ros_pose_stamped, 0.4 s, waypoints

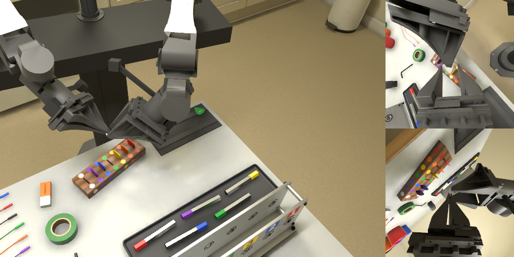R 510 -81 105, 73 49 -49, 1 70 71, 1. L 516 -66 108, -2 -68 -74, -89 35 -30, 36. Camera 1039 -135 709, -58 30 -76, 39 92 6
right_pose: {position: {x: 0.5098, y: -0.0810, z: 0.1054}, orientation: {x: 0.154, y: 0.849, z: 0.352, w: 0.364}}
right_gripper: {position: 0.0009}
left_pose: {position: {x: 0.5161, y: -0.0664, z: 0.1081}, orientation: {x: 0.482, y: -0.797, z: 0.306, w: 0.197}}
left_gripper: {position: 0.0360}

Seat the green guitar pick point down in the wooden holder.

right_pose: {position: {x: 0.5458, y: -0.1111, z: 0.0849}, orientation: {x: -0.003, y: 0.919, z: 0.203, w: 0.337}}
right_gripper: {position: 0.0000}
left_pose: {position: {x: 0.4967, y: 0.0385, z: 0.0786}, orientation: {x: 0.373, y: -0.901, z: 0.210, w: 0.065}}
